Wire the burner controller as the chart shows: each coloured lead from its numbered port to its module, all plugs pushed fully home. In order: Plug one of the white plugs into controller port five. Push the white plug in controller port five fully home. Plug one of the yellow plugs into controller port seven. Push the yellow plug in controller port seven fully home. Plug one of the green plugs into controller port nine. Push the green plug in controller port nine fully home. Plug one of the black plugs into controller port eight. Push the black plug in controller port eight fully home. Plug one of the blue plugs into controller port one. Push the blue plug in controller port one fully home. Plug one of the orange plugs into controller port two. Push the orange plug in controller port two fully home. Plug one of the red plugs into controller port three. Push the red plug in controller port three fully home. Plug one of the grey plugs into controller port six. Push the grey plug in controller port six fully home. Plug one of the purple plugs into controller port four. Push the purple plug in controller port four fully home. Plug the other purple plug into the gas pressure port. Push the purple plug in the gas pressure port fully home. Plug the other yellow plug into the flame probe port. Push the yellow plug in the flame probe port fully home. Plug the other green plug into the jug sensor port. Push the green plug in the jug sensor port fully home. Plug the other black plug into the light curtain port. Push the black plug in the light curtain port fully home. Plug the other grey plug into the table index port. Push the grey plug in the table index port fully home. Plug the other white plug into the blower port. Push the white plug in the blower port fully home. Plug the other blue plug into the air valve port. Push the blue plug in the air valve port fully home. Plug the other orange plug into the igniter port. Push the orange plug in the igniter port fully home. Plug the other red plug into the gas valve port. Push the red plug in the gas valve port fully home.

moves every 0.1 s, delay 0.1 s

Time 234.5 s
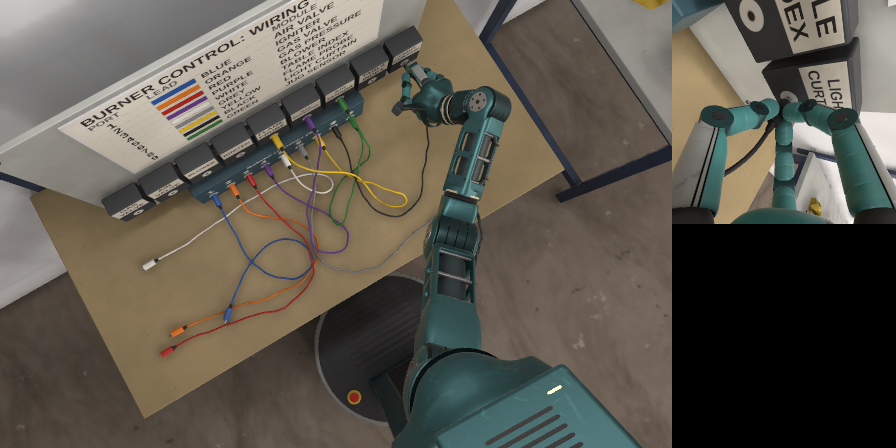C583 R542775371465551578554443562008t500486652i506504648m487508652e554742274

R496499506t500511494i495497497m513490492
Rm513490492
Rm513490492
Rm513490492
Rm513490492
Rt500508496i497498498m510492494
R499501502t500503499i499499500m503497499
R500501499501499500500t500499500i501500500m499500500
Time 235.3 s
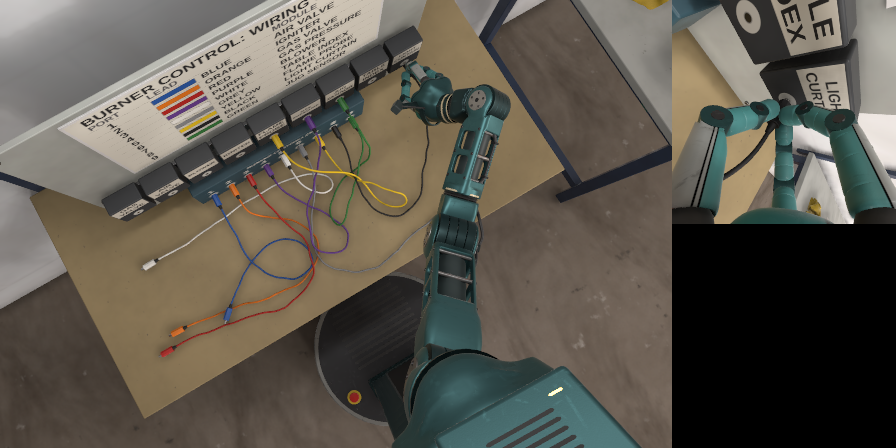C583 R541775372465551578554443562005t500486651i503502646m487507651e553741274

R501501498503499502500t500499500i501501500
R501501498506499503500t500498499i502501500m499501499
R501501498508499504500t500498499i503502500m498501499
R501501498508498504500t500497500i504502501m497502500
R502502498506498504500m498501500
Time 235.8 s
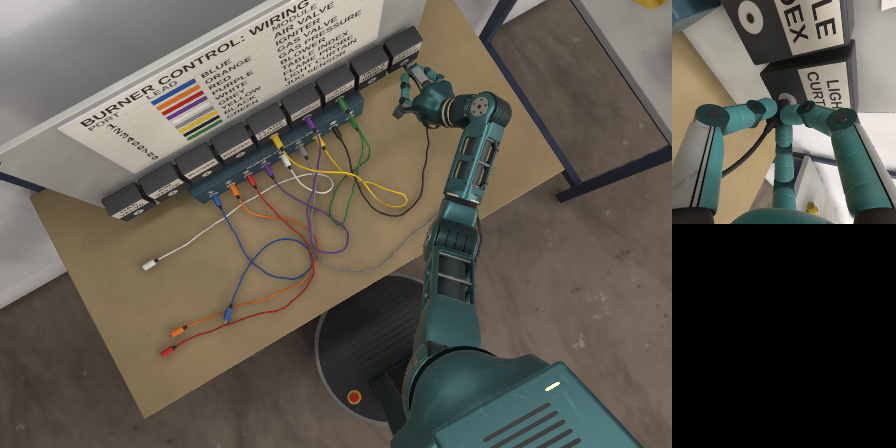C583 R541775371462544581556441558010t500483651i505503646m485509651e554744272

R502505498505499503500t500498501i508504503m498501501
R502506499505499503500t500498501i509505504
R502506498505499503500t500498501i509505504
R502503499i506504503m499501501
hold
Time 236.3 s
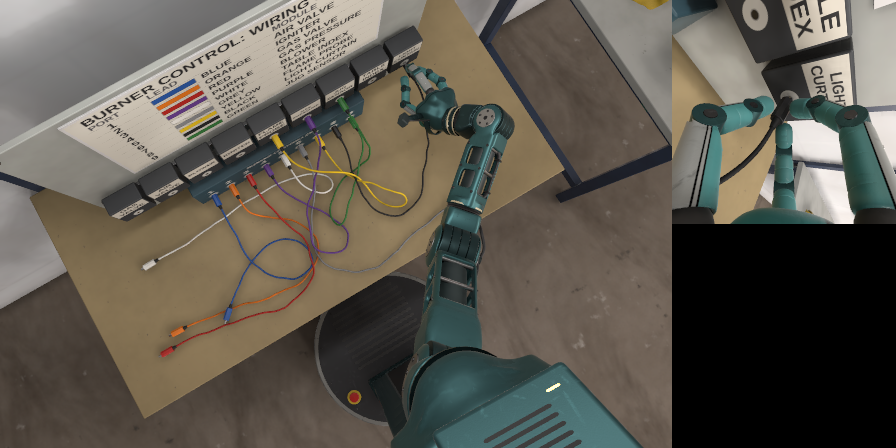C583 R542777371457533584558439554022t500480652i515508650m482510652e556745269

R500500500i502501501
Rt500499500
hold
hold
R500502500t500504500i496498500m505497500
R500504500
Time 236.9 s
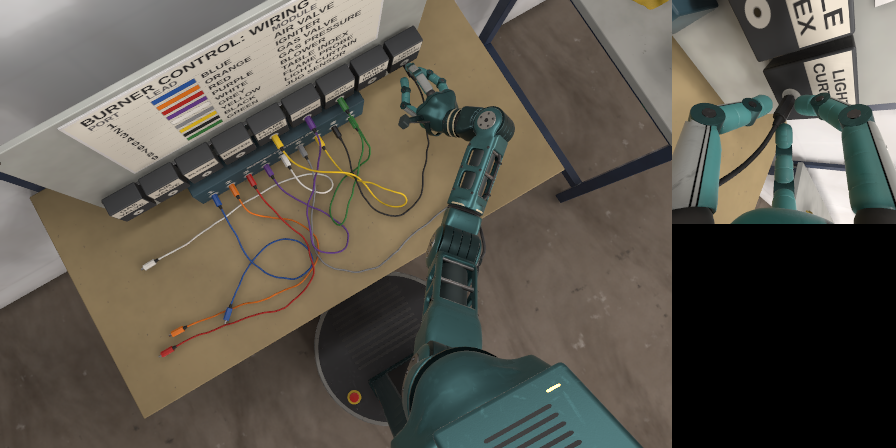C583 R543777370457532584558439553026t500478652i518510652m481511653e556745269

Rt500504500i496498500m505497500
Rt500504500i496498500m505497499
Rt500504500i500500501m505497500
Rt500504500i501500500m505497500
Rt500501500i498499499m502499499
